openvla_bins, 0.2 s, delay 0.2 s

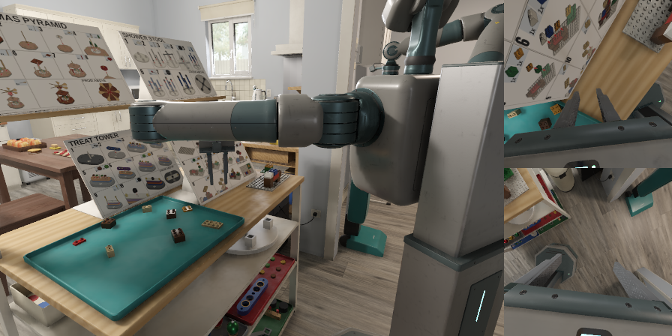R 583 -233 1243, 1 96 29, 91 -13 40, 128. L -128 50 1089, 2 95 30, 99 -6 12, 42. Base. Camera 458, -1 -95 -30

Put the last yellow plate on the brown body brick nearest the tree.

128 128 128 128 128 128 255 103 138 110 128 111 122 83 128 128 128
